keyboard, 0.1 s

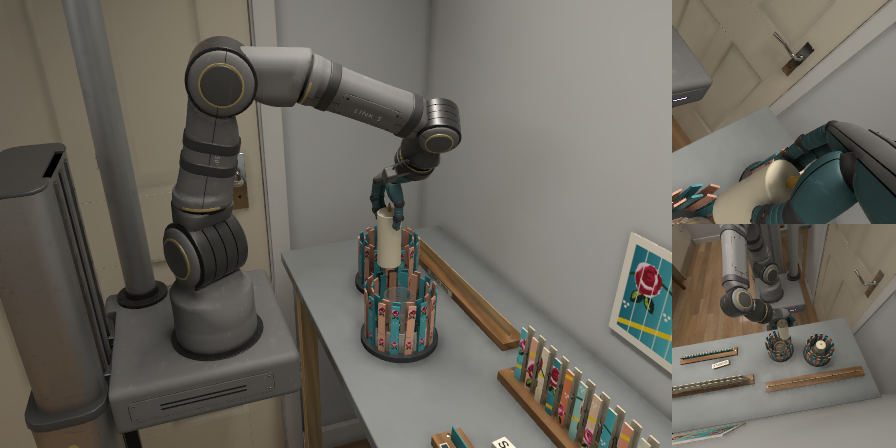R 83 394 852, 0 100 1, -47 -1 88, 36, tips 13 13 104, 17 62 106, 3 63 105. Base. Camera 634, -1 43 90, 100 2 0

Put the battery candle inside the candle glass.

> d3 f6 s4 x15
